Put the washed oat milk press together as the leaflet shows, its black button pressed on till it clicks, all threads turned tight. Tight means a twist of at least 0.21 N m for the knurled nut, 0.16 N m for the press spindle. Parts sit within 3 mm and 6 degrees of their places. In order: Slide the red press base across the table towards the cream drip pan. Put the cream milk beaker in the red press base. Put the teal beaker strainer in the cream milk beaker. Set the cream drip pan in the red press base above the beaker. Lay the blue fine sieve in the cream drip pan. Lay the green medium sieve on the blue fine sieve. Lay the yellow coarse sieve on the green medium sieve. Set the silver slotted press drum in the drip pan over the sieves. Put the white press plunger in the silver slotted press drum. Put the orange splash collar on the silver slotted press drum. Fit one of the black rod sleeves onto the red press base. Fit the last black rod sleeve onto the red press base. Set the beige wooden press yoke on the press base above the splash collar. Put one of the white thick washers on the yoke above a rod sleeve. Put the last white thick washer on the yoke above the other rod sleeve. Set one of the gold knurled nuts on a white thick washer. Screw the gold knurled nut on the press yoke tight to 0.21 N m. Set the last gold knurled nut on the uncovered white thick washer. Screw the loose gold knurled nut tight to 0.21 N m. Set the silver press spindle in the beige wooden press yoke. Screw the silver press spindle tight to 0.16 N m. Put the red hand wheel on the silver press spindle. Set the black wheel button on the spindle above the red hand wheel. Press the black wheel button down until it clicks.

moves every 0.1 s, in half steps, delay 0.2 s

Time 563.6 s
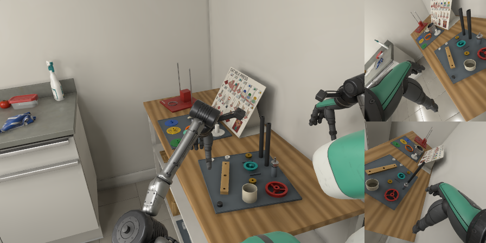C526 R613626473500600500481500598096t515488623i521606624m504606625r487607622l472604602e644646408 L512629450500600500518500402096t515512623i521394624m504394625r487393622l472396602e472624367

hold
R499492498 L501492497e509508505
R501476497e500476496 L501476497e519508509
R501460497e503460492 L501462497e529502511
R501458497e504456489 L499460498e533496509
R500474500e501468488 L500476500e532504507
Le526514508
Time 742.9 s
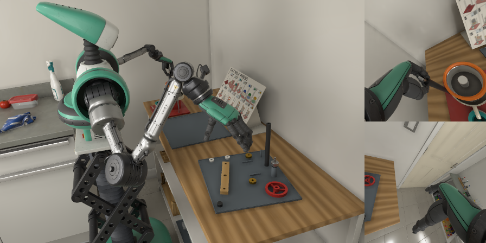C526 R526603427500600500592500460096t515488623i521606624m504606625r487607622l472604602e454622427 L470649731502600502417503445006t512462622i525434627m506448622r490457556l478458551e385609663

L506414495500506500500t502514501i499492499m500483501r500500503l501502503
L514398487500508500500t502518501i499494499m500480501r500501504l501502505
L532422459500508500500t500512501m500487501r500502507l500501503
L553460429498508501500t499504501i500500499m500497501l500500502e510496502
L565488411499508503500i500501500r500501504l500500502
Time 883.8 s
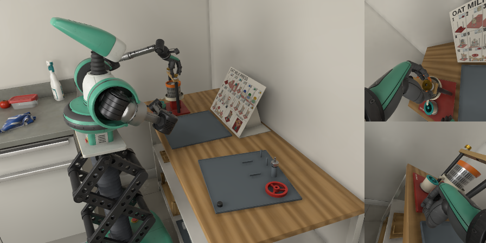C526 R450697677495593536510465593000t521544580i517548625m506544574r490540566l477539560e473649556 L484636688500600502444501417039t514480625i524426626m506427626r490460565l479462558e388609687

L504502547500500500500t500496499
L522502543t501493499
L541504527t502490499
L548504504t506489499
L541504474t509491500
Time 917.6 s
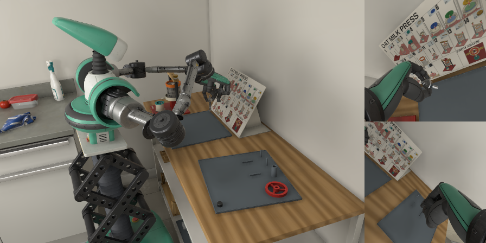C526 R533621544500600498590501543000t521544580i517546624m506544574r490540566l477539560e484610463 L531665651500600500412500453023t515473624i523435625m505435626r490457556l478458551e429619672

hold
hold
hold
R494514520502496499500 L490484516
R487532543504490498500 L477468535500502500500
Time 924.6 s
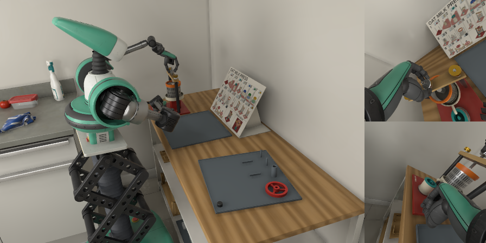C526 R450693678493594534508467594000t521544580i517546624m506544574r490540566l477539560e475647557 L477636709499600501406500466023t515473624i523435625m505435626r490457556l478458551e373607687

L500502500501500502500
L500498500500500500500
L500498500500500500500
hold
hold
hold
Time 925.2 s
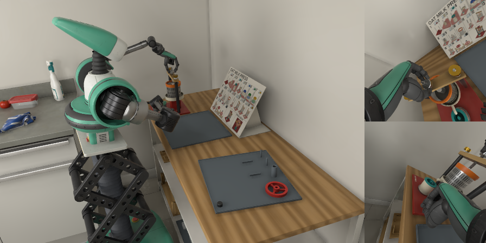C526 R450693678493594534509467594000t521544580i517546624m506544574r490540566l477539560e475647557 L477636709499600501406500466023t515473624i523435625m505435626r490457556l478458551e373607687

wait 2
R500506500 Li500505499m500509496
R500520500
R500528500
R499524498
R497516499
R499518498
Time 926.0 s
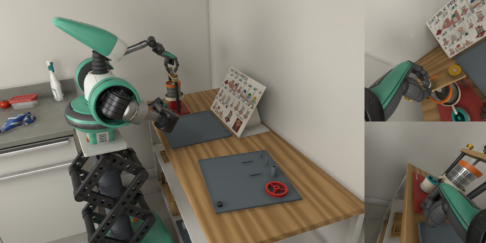C526 R450697678493594534509467594000t521544580i517546624m506544574r490540566l477539560e474648557 L477636709499600501406500466023t515473624i524435625m506436625r490457556l478458551e373607687

R497522499i500502501
R499524498
R499526498 L500500500
Ri499503501 L500500500500500500500
hold
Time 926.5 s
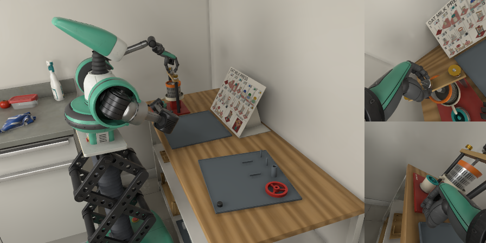C526 R450697678493593535508465593000t521544580i517547624m506544574r490540566l477539560e474649557 L477636709499600502406500466023t515473624i524435625m505435625r490457556l478458551e373607687

hold
Lt501493498i500503499m500505498
R498528501i499503501 Lt500499500i500501500m500501500
Ri499504501 Lt500501500i500499500m500499500
Lt500502500i500498500m500499500
Lt500502500i500498500m500498500
Ri499505502 Lt500503500i500497500m500498500
Lt500507500i500492500m500492499r500501502l500501501
Lt501508500i500492500m501490499r500502506l500501503
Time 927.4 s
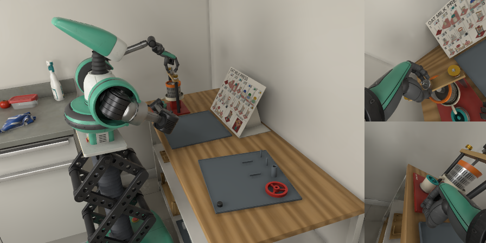C526 R450697678493593535508465593000t521544580i517546624m506544574r490540566l477539560e473649557 L477636709499600502406500466027t514475624i524433625m505432626r490457556l478458551e373607687

Lt501506500m501493499r500501504l501503504
Ri499504501 Lr500503504l501502506
Ri499503501 Lr500502504l500500503
Lm500501500l500500503
L501504506498500505500
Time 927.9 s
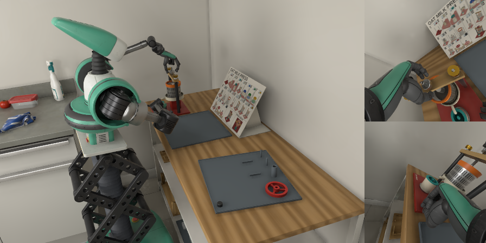C526 R450696678493593535508465593000t521544580i517547624m506544574r490540566l477539560e474649557 L477636708499600502406500466044t515483624i524424625m506423625r490459561l479461555e373607687

Ri499505501 L505510506491500515500r500500502l500500502
L513514509489500523500l501500502
R498528501 L524514513486500526500
Ri499506502 L526512519489500523500r500499501
L517508527
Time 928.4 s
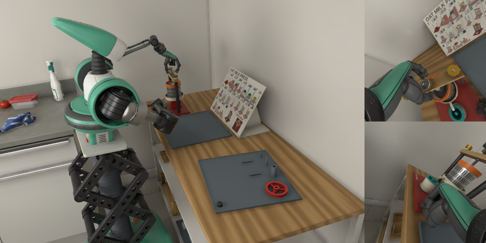C526 R450697678493593535508465593000t521544580i517547624m506544574r490540566l477539560e473649557 L478637709490599498406490466044t515483624i524424625m506424625r490461565l478461559e379608688

L513506534
L523504536t498493499
L538504524t498490499
R499528503 L548504504t499486499
L541504479t505483499
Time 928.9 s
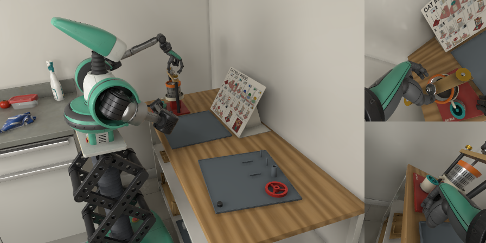C526 R450697677494593535508465593000t521544580i517548625m506544574r490540566l477539560e474649557 L482639714480598493408479467054t515493625i524424625m506424625r490460566l479461560e392608688

L518504459t511485500
L491504458t514493501
Ri499507502 L469504475t510501501
L462502500t503505501
L468504517t498508501
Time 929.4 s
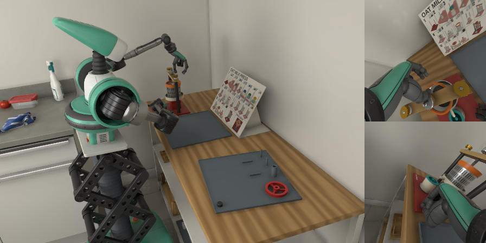C526 R450697678493593535508465593000t521544580i517547624m506544574r490540566l477539560e474649557 L488639709480598493408479467035t515474623i524424625m506424625r490460566l479461560e395609687

L478506530t495509501
R501528502 L490506540t492508501
Ri499506502 L502504543t490504500
R499530503 L522504538t490498499
Ri499505501 L538504524t493493499
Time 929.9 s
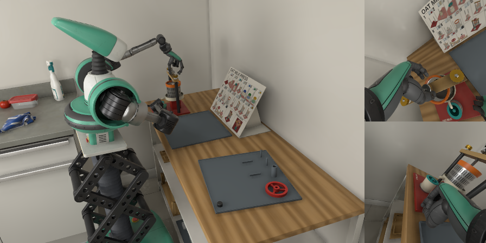C526 R450697677493593535508465593000t521544580i517548625m506544574r490540566l477539560e473649557 L481639711480598493408479466048t521487625i524424625m506424625r490460566l479461560e389609688

L547506502t497490499
L539504480t503488500e530494497
R498530501i499509503 L517504461t509488500e503494501
Ri498511503 L493504457t514492501
R497528499i499506502 L471506470t516501502
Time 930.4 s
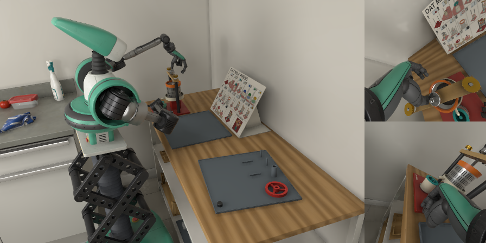C526 R450697678493593536508465593000t521544580i517548624m506544574r490540566l477539560e474649557 L487639714480598493408479467046t501485622i524424625m506424625r490460566l479461560e397609687

L460508494t513509503
L464506517t507511502
L475506531t502510502
R501528502 L489506538t498508501
Ri499505502 L505506540t494505501
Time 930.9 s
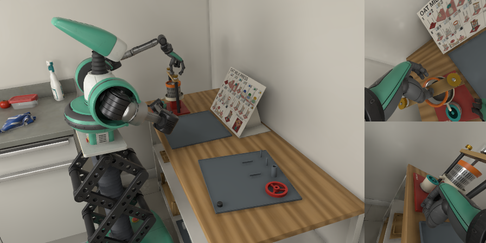C526 R450697677493593535508465593000t521544580i517548624m506544574r490540566l477539560e473649557 L482640708480598493408479467039t522478624i524424625m506424625r490460566l479461560e389609688

L521506536t493500500
R499530503i499506502 L536506525t491494500
Ri499505501 L547504507t490487499
Ri500504501 L543504484t494479499
L525502464t503476499
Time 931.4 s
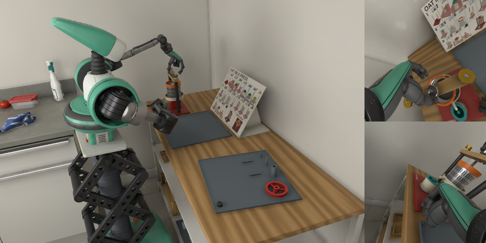C526 R450697677494593535508465593000t521544580i517549625m506544574r490540566l477539560e473649557 L483640715480598493408479466061t518500624i524424625m506424625r490460566l479461560e393609688

L502502457t514478500
R497528499i499506502 L480504465t520485501
Ri499509503 L465508481t521498503
R499528498i499508502 L460508505t518510504
Ri499507502 L460508518500498496500t511516505
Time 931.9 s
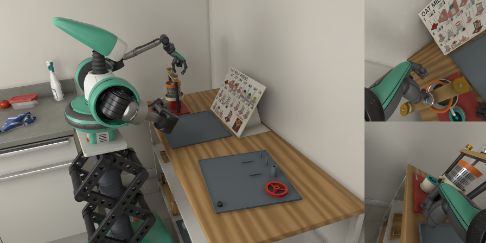C526 R450697678493593535508465593000t521544580i518546624m506544574r490540566l477539560e473649557 L486640709481598494408480468026t505465619i524424625m506424625r490460566l479461560e393609688

L461504516504498485500t504519504
L468500506507498477500t498518503
Ri499507502 L481494502509500472500t494511501
Ri499507502 L494496501507500477500t491503500
L499500503503500488500t492499500
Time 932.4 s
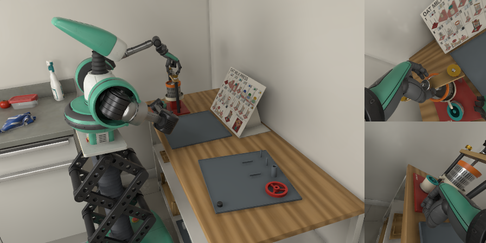C526 R450697678493593535508465593000t521544580i517548625m506544574r490540566l477539560e473649557 L477640709489599496407489466042t525481624i524424625m506424625r490460566l479461560e379609688

R499530503 Lt494497500
Ri499507502
Ri499507502
L501504506
Ri499507502
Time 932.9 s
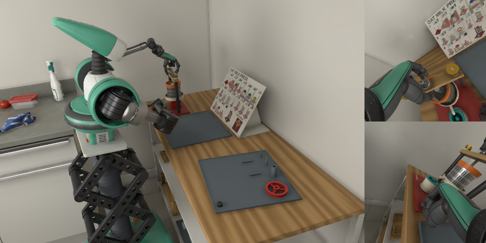C526 R450697678493593535508465593000t521544580i517548625m506544574r490540566l477539560e473649557 L477639708500600500406500466044t515483625i524424625m506424625r490460566l479461560e372608687

hold
hold
L502506508
L501508513
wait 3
L505506506496500511500
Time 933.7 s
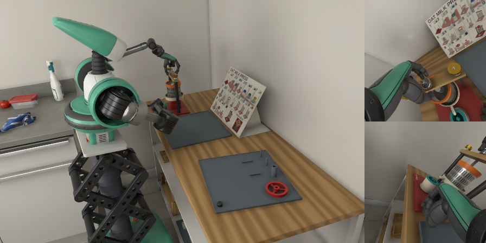C526 R450697678493593535508465593000t521544580i517548625m506544574r490540566l477539560e473649557 L477640709500600500406500466044t515482625i524424625m506424625r490460566l479461560e372608687

L511510510493502523500
L522512514491502528500
L528512518490500527500e583498504
Ri499506501 L523508527492500517500
Ri499505501 L516504535
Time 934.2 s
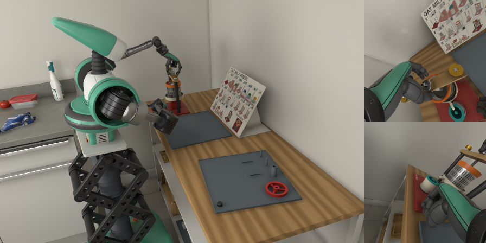C526 R450697678493593536508465593000t521544580i517549625m506544574r490540566l477539560e473649557 L479641710485599495407484467044t515483625i524424625m506424625r490460566l479461560e381610688

Ri499505501 L519504537t500493499
Ri500499500 L533502529t500491499
Ri500498500 L544502509t501490499
Ri500497499 L544502486t503490499
Ri500497499 L522502468t505493499
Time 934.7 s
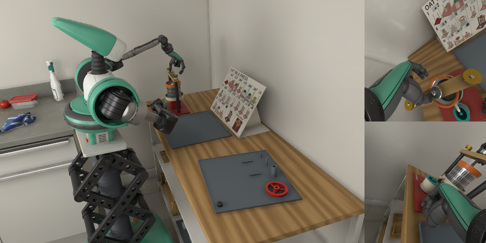C526 R450697678493593535508465593000t521544580i517548624m506544574r490540566l477539560e473649557 L484641717480598493408479467047t512486624i524424625m506424625r490460566l479461560e393609688

Ri500499500 L497502460t506497500
L473502471t503502500
Ri501497499 L461504483t502506501
Ri501494497 L457504493t499510502
L458504500t496511502
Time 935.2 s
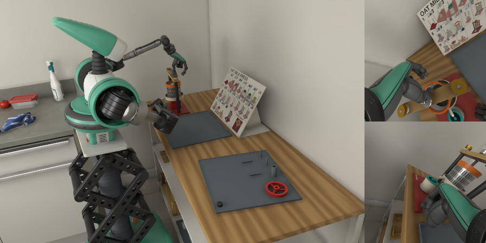C526 R450697678493593536508465593000t521544580i517547624m506544574r490540566l477539560e473649557 L486641708480598493408479467034t519473623i524424625m506424625r490460566l479461560e394609687

Ri501495498 L465500514504500489500t495509501
Ri501496498 L471496524508500479500t497504500
R498530496i501495498 L481492520510500473500t499500500
Ri501494498 L489494509508500474500t500498500
Ri501494498 L497498503505500482500
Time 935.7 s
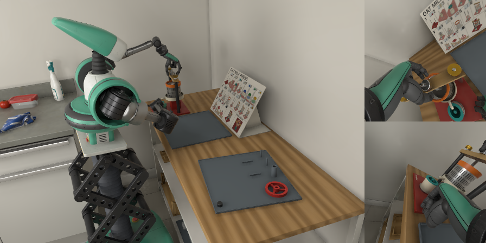C526 R450696678493593536508465593000t521544580i517547624m506544574r490540566l477539560e473649557 L477641710490599497406489466046t515485625i524424625m506424625r490460566l479461560e381609688

Ri502492496
Ri502490495 L502502504
hold
Ri501491496
Ri501491496
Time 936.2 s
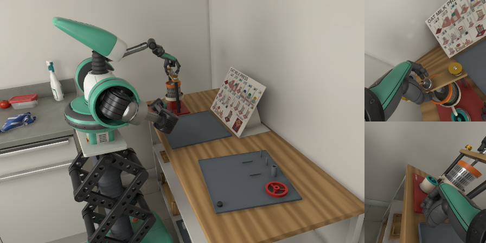C526 R451696678493593536508465593000t521544580i518546624m506544574r490540566l477539560e473649557 L477640710500600501406500466044t515483625i524424625m506424625r490460566l479461560e373608687

hold
Ri501490495
L500502500
Ri501488495
Ri499492496 L498500501
hold
Ri502491495
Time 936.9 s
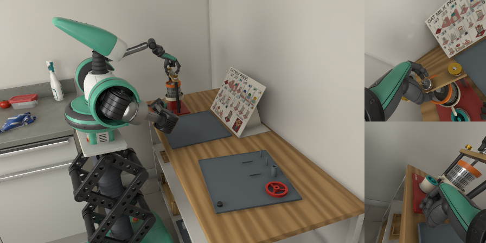C526 R451696678493593536508465593000t521544580i521541622m506544574r490540566l477539560e473649557 L477640710500600500406500466044t515483625i524424625m506424625r490460566l479461560e373608687

Ri502492496
L504506505496500506500
Ri501494497 L506508504492500517500
Ri501496498 L515510504489500525500
Ri500497498 L526510508491500528500
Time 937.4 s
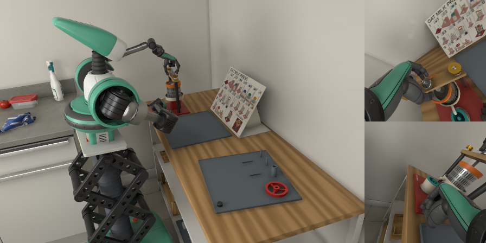C526 R450696678493593535508465593000t521543580i518541622m506544574r490540566l477539560e473649558 L477640710499600500406499466044t515483625i524424625m506424625r490460566l479461560e373608687

L525510517493500523500
Ri499499499 L517506527e544494500
Ri499499499 L516504535499500503500
L527502534t499493499
L539502517t499491499
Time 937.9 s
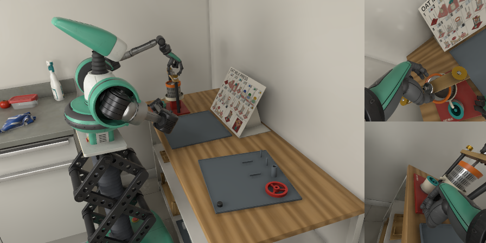C526 R450696678493593535508465593000t521544580i518542622m506544574r490540566l477539560e473649558 L480641712480598493408479467050t516488625i524424625m506424625r490460566l479461560e389610688

L548502495t501489499
Ri500497499 L538502473t505489499
L517500457t508492500
Ri500497499 L497502451t511497501
L486502460t507502501
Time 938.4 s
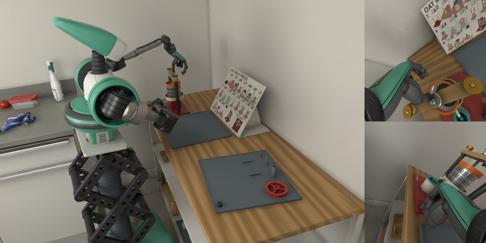C526 R450696678493593535508465593000t521544580i518541621m506544574r490540566l477539560e473649558 L488641714480598493408479468041t507480623i524424625m506424625r490460566l479461560e397609687

L476502476t502505501
L458504491t501510502
L451502509501498493500t499508501
L454498530504500485500t499507501
L467494533507500477500t498503500
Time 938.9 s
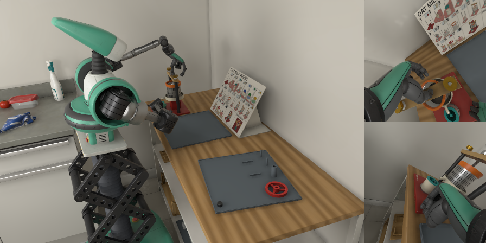C526 R450696678493593535508465593000t521544580i518542622m506544574r490540566l477539560e473649558 L484641705480598494408479467040t517478624i524424625m506424625r490460566l479461560e390610688

L482494519510500473500t498500500
L494496505507500477500
hold
L502502504501500497500
hold
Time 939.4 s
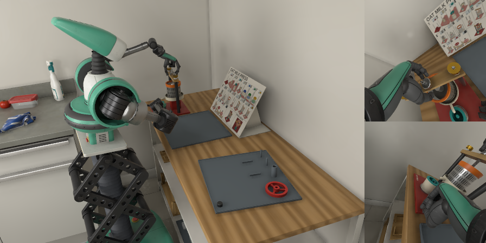C526 R450696678493593535508465593000t521544580i518542622m506544574r490540566l477539560e473649558 L477640709498600500406498466045t515484625i524424625m506424625r490460566l479461560e373608687

hold
hold
L502500504t500496500i499503500m500502500
L502498504t500491500i499509500m500508500
Lt500487500i500512500m500511501
Lt500488500i500511500m500511500
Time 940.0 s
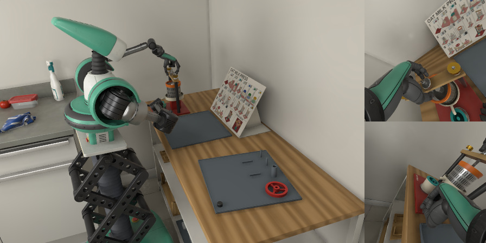C526 R450696678493593535508465593000t521544580i518542622m506544574r490540566l477539560e473649558 L477640709500600500406500466043t515483625i524425625m506424625r490460566l479461560e372608687

L502502504t500495499i500502500m500502500
Lt501486495i499507497m500504497r500500498l500500498
Ri500497499 Lt502474490i498512495m499509495r500500497l500500497
Lt503470488i498515495m499512495
Ri500498499 Lt503470489i498516496m499512496r500500497l501500497
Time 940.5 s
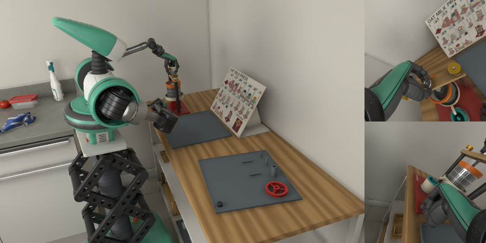C526 R450696678493593535508465593000t521544580i518542622m506544574r490540566l477539560e473649558 L477639709500600500406500466025t515473625i524434626m506434625r490460566l479461560e373608687

Ri501496497 Lt503471489i498516495r500500497
Ri500496498 Ll501499498
Ri499499499 Lr500500497l500500498
L502500504499504498500
L502500504499522498500r500500497l500500498
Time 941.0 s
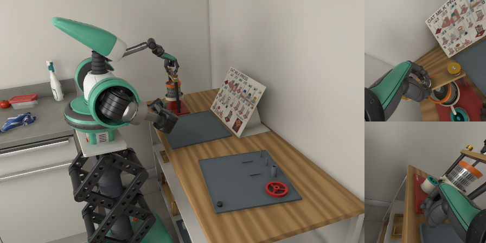C526 R450696678493593535508465593000t521544580i518542622m506544574r490540566l477539560e473649558 L477639709500600500406500466022t515472624i524435625m505436624r490460561l479461555e373608687

L502500504500544500500
L502500504500556500500
L502500504498560501500r499499499l500499498
Ri500498499 L502500504498560501500
L502500504499560498500
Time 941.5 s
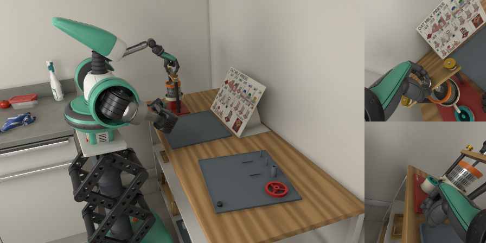C526 R450696678493593535508465593000t521544580i518542622m506544574r490540566l477539560e473649557 L477639709500600500400500491022t515472624i524435625m505436625r491460558l479460553e374609687

Ri500497499 L502500504499560498500r500499499l500499499e541500503
L502500504500558500500
L502500504500548500500
Ri500497498 L502500504500536500500r500498499
L502500504500530500500
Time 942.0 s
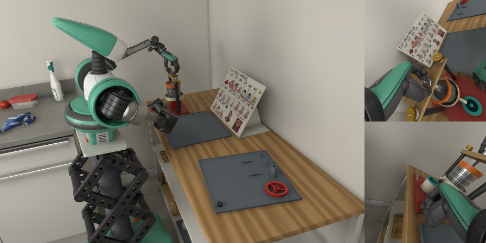C526 R450696678493593535508465593000t521544580i518542622m506544574r490540566l477539560e473649557 L477639710500600499409500542022t515471624i524434625m505436625r490459557l478459551e384610688

L501500502500528500500
L501502502500528500500
L502502504500530500500
Ri500496498 L502500504500530500500
L501502502500530500500
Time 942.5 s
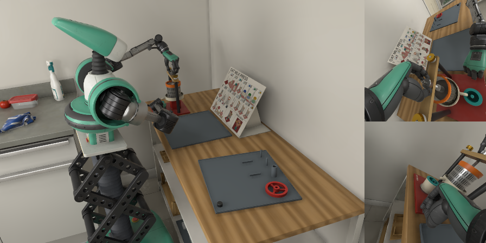C526 R450696678493593535508465593000t521544580i518542622m506544574r490540566l477539560e473649558 L477639710500600499425501566022t515471624i524434625m505435625r490457556l478458551e392611688

Ri501495498 L501502502500528500500
L501502502500528500500
Ri501494497 L502502504500530500500
L502502504500530500500
Ri501494497 L503502501500530500500t502471489i497517494m501511495
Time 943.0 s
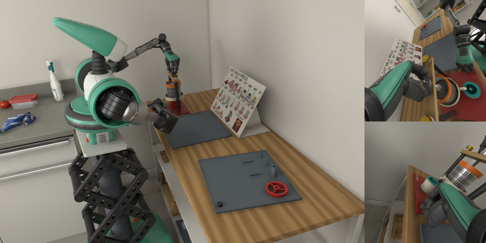C526 R450696678493593535508465593000t521544580i518541622m506544574r490540566l477539560e473649558 L477639710501600500445501583021t515471624i524434625m505435625r490457556l478458551e401610686

Ri501493497 L501502502500528500500
L501502502500528500500
L501502502499528503500
L501502502499518503500
Ri501494497 L501502502500508500500
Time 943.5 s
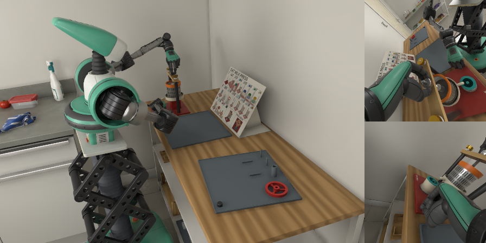C526 R450696678493593535508465593000t521544580i518541622m506544574r490540566l477539560e473649558 L477639710501600500468501595022t515471624i524434625m507435625r490457556l478458551e411607683

Ri501495497
hold
hold
Ri499497498
Ri500494497 Lt502478493i498513496m500508497
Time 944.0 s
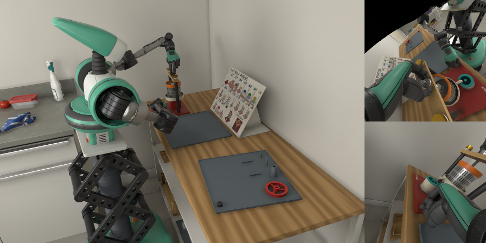C526 R450696678493593535508465593000t521544580i520540621m506544574r490540566l477539560e473649558 L477639710500600500476500597022t515471624i524434625m507435625r490457556l478458551e415606682

Ri499496498 Lt501492498i499504499m500503499
Ri501495498 Lt500501500i500499500m500499500
Lt500501500m500499500
Lt500501500i500498500m500498500
Lt500502500i500498500m500498500
